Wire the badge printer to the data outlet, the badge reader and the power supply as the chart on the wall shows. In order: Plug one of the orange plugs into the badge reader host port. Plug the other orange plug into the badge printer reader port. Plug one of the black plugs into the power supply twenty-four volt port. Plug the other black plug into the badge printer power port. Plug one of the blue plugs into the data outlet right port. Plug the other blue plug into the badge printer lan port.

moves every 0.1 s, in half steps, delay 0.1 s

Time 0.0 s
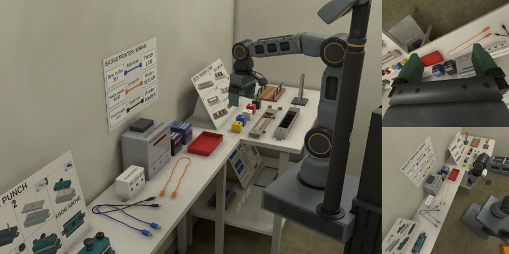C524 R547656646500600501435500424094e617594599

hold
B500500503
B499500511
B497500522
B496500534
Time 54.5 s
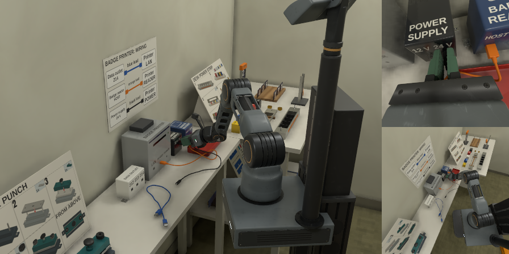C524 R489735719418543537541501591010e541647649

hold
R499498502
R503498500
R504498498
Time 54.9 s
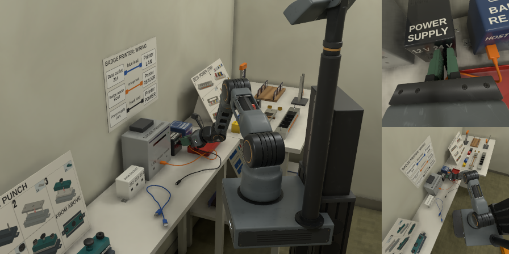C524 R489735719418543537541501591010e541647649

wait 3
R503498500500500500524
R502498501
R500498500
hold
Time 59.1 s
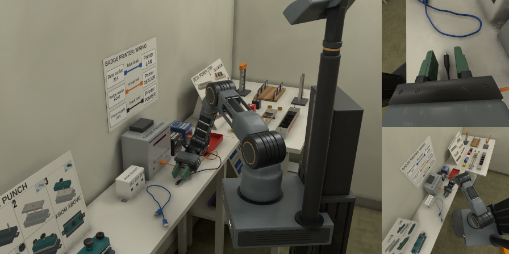C524 R485741647455542421413500549034e527648645

R500510497
R500510500
R500510500
R500508500
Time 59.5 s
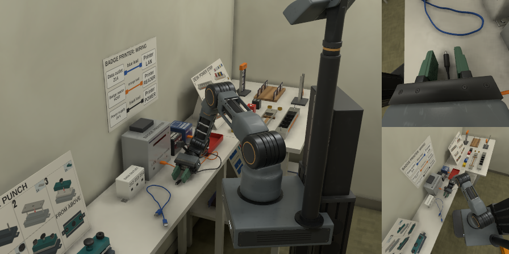C524 R486743647456542421413500549034e526650645

R500508500
R500508500
R500500500
hold
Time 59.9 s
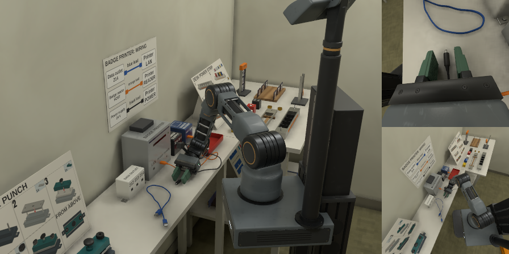C524 R486744646455543421413500549034e526651645

hold
hold
hold
hold
R500500500500500500466
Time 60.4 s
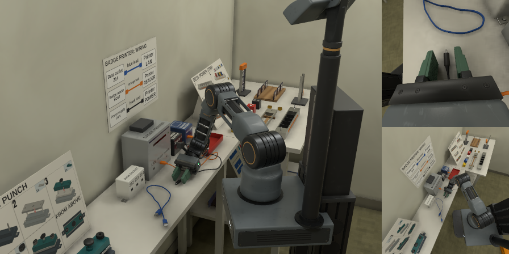C524 R486744647456543421413500549034e526651645

hold
R500500500499498502500
hold
hold
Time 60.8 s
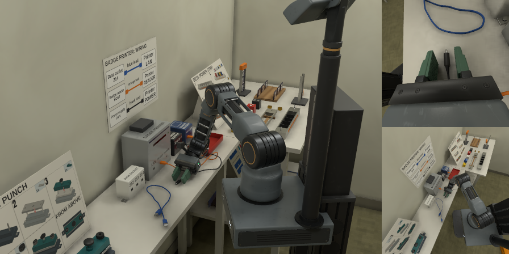C524 R486744647456543421413500549032e526651645

R500500500500500500500
hold
hold
hold
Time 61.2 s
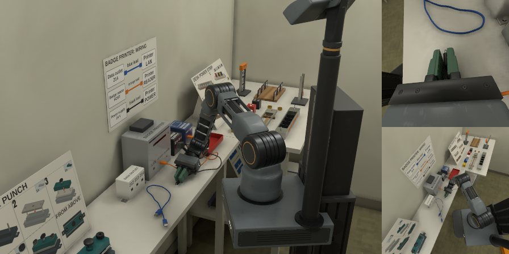C524 R486744647456543421413500549011e526651645

hold
R500490500
R500478500500502500500
R499462504500506500500
R497448513500514500500
R495438525500528500500
